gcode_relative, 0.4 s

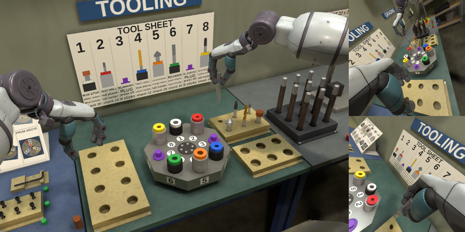R 904 -183 249, 7 3 -100, 87 48 8, 2, tips 22 47 152, 34 72 155, 9 67 153. L 727 332 248, 0 1 -100, -53 85 0, 56, tips 21 -20 153, 34 -96 155, 9 -96 155. Base. Camera 64 318 766, 77 -29 -57, -37 -93 -4

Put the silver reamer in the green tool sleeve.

T1 G91 G1 X-55.2 Y75.9 Z16.5 A0.0 B0.5 C0.4 S0.6
